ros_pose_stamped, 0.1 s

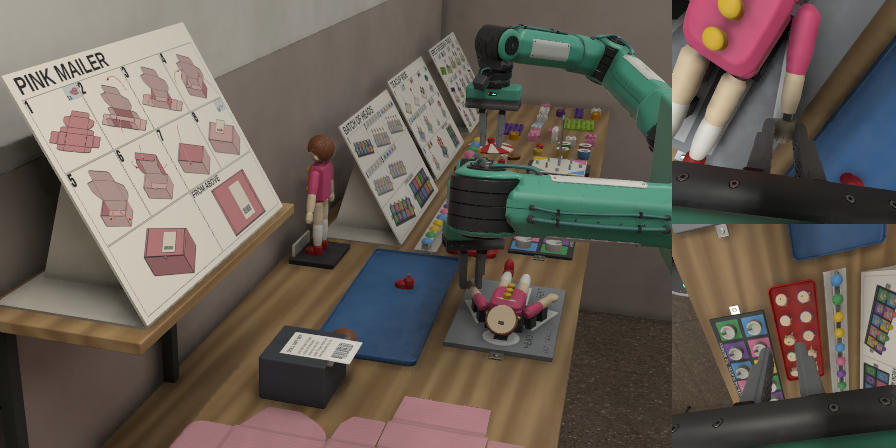R 436 -386 254, -1 -1 -100, 98 -18 -1, 23. L 470 -97 49, -1 2 -100, 98 21 0, 19. Base. Camera 538 1589 773, 11 -93 -34, -99 -12 1
right_pose: {position: {x: 0.4358, y: -0.3857, z: 0.2543}, orientation: {x: -0.769, y: -0.639, z: 0.007, w: 0.000}}
right_gripper: {position: 0.0229}
left_pose: {position: {x: 0.4703, y: -0.0972, z: 0.0485}, orientation: {x: -0.627, y: -0.779, z: -0.007, w: 0.011}}
left_gripper: {position: 0.0191}
base: {forward: 0.0000, left: 0.0000, turn_left: 0.000}

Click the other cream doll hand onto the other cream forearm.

right_pose: {position: {x: 0.4359, y: -0.3855, z: 0.2544}, orientation: {x: -0.769, y: -0.639, z: 0.006, w: 0.000}}
left_pose: {position: {x: 0.4686, y: -0.0906, z: 0.0488}, orientation: {x: -0.627, y: -0.779, z: -0.007, w: 0.011}}
left_gripper: {position: 0.0001}
